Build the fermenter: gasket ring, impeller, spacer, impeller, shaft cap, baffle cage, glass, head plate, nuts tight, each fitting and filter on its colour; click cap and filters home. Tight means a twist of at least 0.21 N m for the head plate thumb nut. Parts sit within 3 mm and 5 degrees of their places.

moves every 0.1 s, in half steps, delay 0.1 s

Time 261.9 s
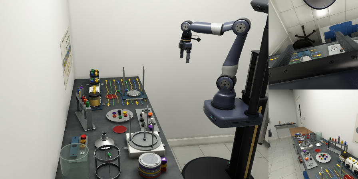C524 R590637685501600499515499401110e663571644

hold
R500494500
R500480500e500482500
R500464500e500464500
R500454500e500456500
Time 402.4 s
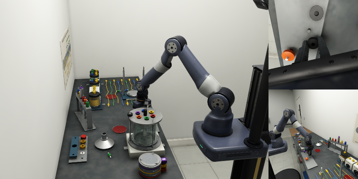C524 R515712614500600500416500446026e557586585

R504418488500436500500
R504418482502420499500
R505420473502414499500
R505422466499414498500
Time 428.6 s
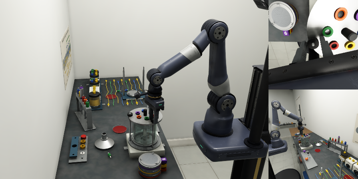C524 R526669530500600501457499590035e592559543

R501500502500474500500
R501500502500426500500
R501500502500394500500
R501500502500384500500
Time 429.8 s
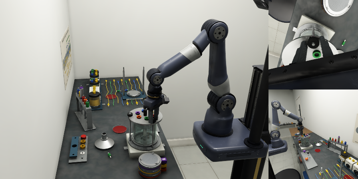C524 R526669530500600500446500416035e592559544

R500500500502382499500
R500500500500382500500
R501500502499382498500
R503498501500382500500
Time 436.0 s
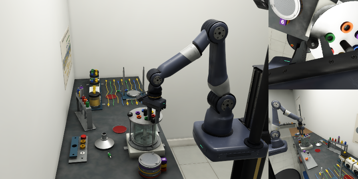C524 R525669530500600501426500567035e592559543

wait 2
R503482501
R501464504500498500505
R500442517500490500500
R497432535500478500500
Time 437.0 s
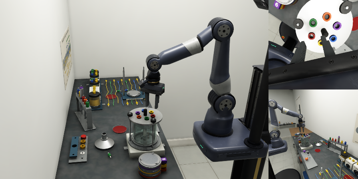C524 R524656546500600500410500544040e599557547

R487524602500452500500
R488530600500454500500
R488536598502454499500
R488542593502454499500
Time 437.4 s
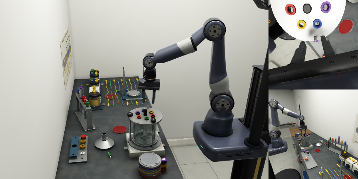C524 R521661568500600499401500511040e594558552

R489550589503452501500
R489558584503452501500
R491566575500454500500
R492576568500454500500
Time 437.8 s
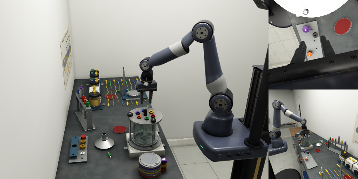C524 R519673586500600500403500476040e584562559

R495584557502454499500
R496592544502454499500
R496594525501462502500
R498594511501472502500
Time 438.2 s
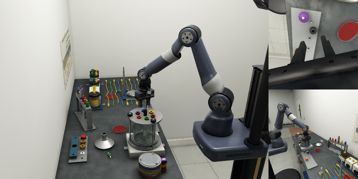C524 R518692598500600499416500445040e571570569

R501570504502484499500
R502546499
R501520497501500502500
R502506499
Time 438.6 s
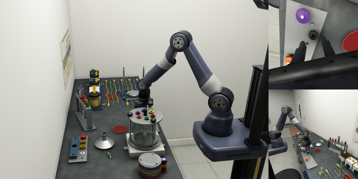C524 R518706598501600500422500437040e562577575

hold
hold
R500510500
R502524499
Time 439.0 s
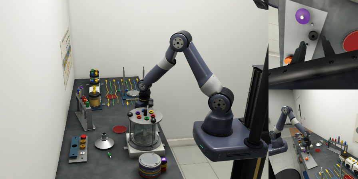C524 R518706598500600500422500438040e561578575

R502536499
R502542499
R500538500
R500526500
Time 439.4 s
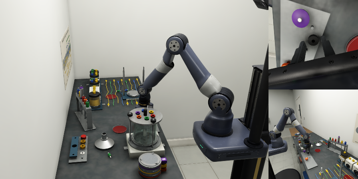C524 R518714598500600500422500438040e557582577

R502514499
R502504499500500500500
hold
R502498499500500500493
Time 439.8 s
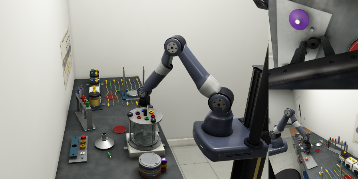C524 R518717598500600500422500438040e555584578

hold
R500498500500500500493
R500498500500500500493
R502500499500500500493
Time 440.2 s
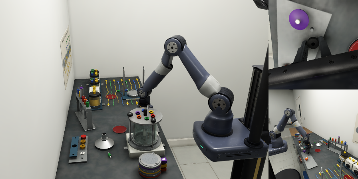C524 R518717598500600500422500438026e555584578

R502500499500500500493
hold
R502500499500500500493
R502500499500500500504
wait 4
R502486499
R502468499
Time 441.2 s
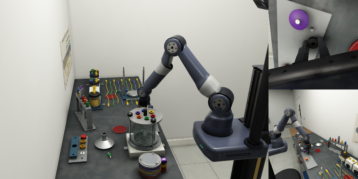C524 R518717598500600500422500438025e556584578

R500438500
R502420499500498500500
R502418499500492500500
R502432499500480500500
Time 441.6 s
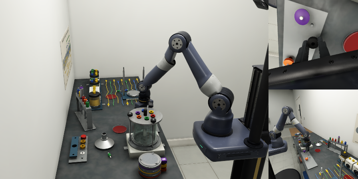C524 R518705598500600500422500437025e562577575

R501444496500454500500
R502454489500430500500
R503458484500418500500
R502460482502414499500
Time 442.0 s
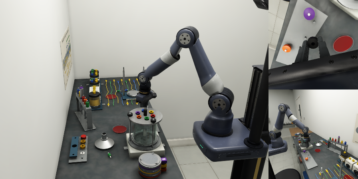C524 R518692597500600500446500416025e569571570

R503462480502414499500
R503462478500416500500
R505462477500414500500
R504464475499414498500
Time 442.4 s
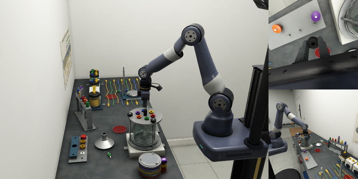C524 R518684593500600500507500400025e575567566

R504464475499414498500
R504464475500416500500
R503464473500416500500
R503466473500416500500
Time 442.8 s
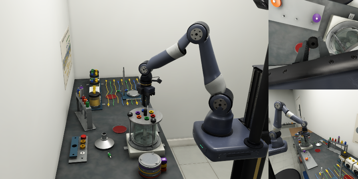C524 R519676587500600500566499425025e580564562

R503466473500416500500
R505466473500414500500
R505468473500416500500
R505468471500414500500
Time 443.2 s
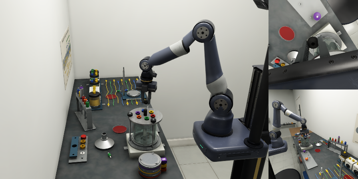C524 R519669582500600500598499478025e585561558

R504468469500416500500
R504468469499414498500
R504470469501414497500
R506472468502414499500
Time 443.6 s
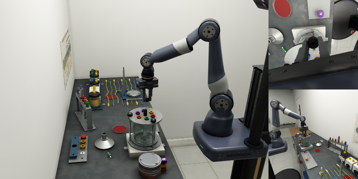C524 R520662575501600500591499541025e590560555

R506482468500420500500
R505494471500428500500
R500512483500454500500
R500524494500480500500
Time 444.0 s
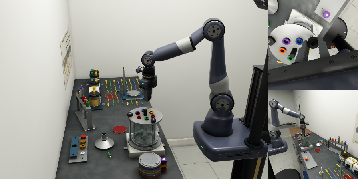C524 R521658568501600501553499585025e593559552

R502518499
R501506502
hold
hold
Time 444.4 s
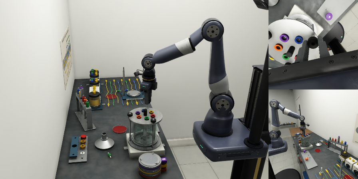C524 R521661567501600501545499589025e592559552

R502508499
R504516499
R502522499
R502522499498500501500
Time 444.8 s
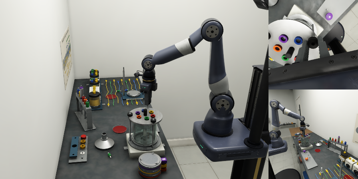C524 R521663567501600501545499589025e591559552

R501520502
R501516502498508501500
R502508499500548500500
R500502500500592500500
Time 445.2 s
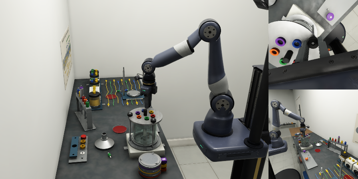C524 R521668567501600500551500586025e589560553

R501500502501614502500
R501500502501620502500
R503500501500620500500
R503500501500620500500
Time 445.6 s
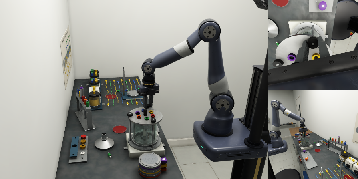C524 R521668567501600500595499531025e589560553

R503500501500620500500
R503500501500618500500
R504500501500620500500
R504500501501618502500
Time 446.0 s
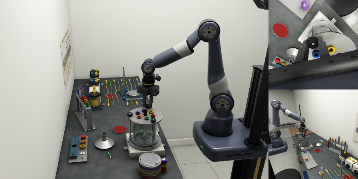C524 R521668567501600500584499445025e588560553

R504500501501620502500
R504500501500620500500
R504500501500620500500
R506500500500618500500
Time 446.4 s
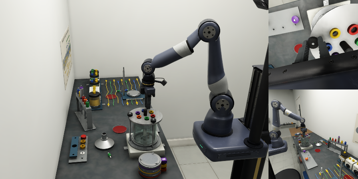C524 R521668567501600500510500401025e588560553

R506500500500618500500
R506498498500620500500
R506498498500620500500
R506498498501620502500
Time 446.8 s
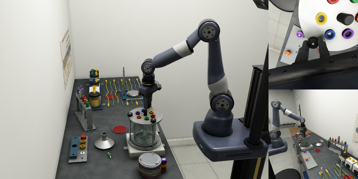C524 R521668568501600500430501429025e588560553

R506498498501618502500
R503498497500618500500
R503498497498618501500
R503498497499618503500
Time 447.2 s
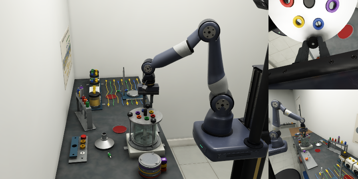C524 R521668568501600501402501521025e588560553

R503498497498620501500
R501498497499620503500
R501498497501618502500
R501498497501610502500
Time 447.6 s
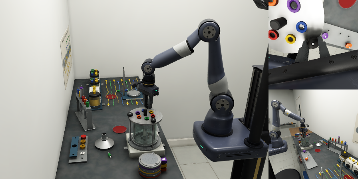C524 R521668567501600500445500584025e588560553

R501498497501570502500
R502498499501526502500
hold
hold
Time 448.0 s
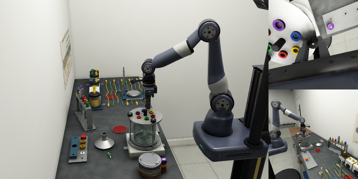C524 R521668567501600500495500600025e588560553

R500498500500500500510
hold
hold
hold
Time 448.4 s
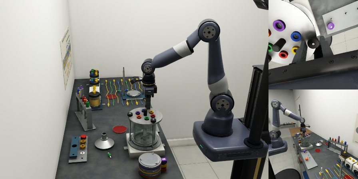C524 R521668567501600500496500600035e588560553

R502500499501472502500
R502500499500424500500
R500498500500392500500
R501498502500382500500
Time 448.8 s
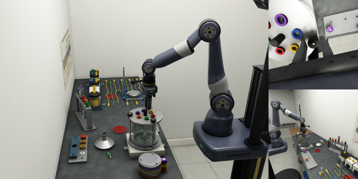C524 R521668567501600500460500592035e589560553

R503500501500382500500
R502500499500380500500
R500500500499380498500
R501500502499380498500
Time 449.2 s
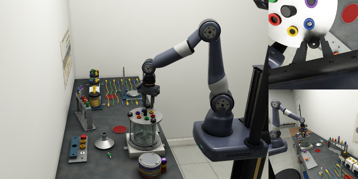C524 R521668567500600500404500527035e589560553

R501500502500380500500
R500498500500380500500
R500498500500378500500
R500500500500380500500
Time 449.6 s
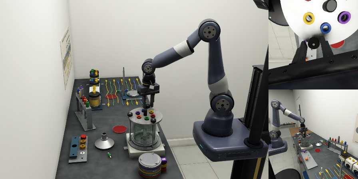C524 R521668567501600500413501450035e589560553

R503500501500382500500
R503500501500380500500
R500500500500378500500
R500498500502380499500
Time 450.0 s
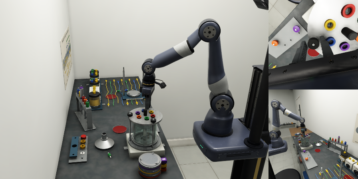C524 R521668567501600500484500401035e589560553

R502498499502382499500
R503500501500380500500
R501500502500378500500
R500500500500380500500
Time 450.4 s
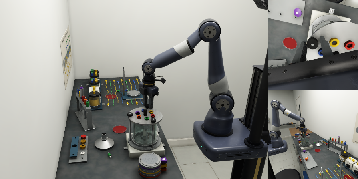C524 R521668567500600500567500426035e589560553

R500498500500380500500
R501500502502380499500
R501500502502406499493
R502500499500454500500
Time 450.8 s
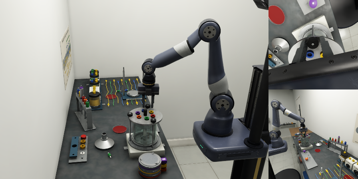C524 R521668567500600500600500506035e589560553

hold
R503498501500500500493
hold
hold
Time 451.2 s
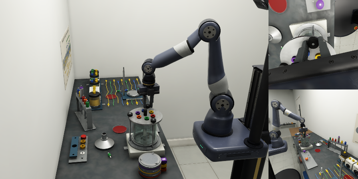C524 R521668567500600500596500527027e589560553

R503498501500526500500
R503498501500574500493
R503498501500610500504
R503498501500622500500
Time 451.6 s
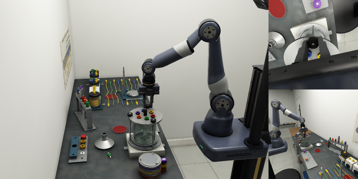C524 R521668567500600500600500503026e589560553

R503498501498622501500
R504498501498622501500
R504498501500622500500
R504498501500622500500
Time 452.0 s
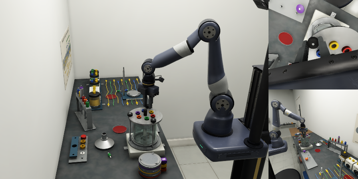C524 R521668567500600500565500424027e589560553

R504498501500624500500
R504498501500624500500
R504498501500622500500
R504498499500622500500
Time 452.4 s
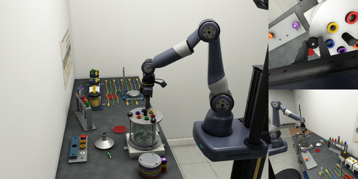C524 R521668567501600500481500402027e588560553

R504498499500620500500
R504498499498622501500
R504498499498622501500
R504498499500622500500
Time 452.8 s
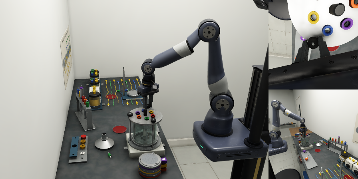C524 R521668567501600500412501453027e588560553

R504498499500622500500
R504498499500624500500
R504498499501622502500
R504498499501622502500
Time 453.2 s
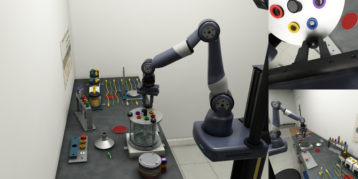C524 R521668567501600500409501540026e588560553

R502498499498622501500
R502498499498622501500
R502498499501594502500
R502498499500546500500
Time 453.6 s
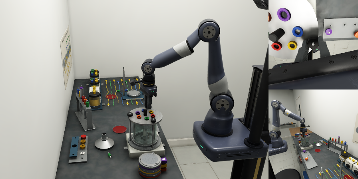C524 R521668567501600500475500597026e588560553

R502498499500512500500
hold
hold
R502498499500500500510
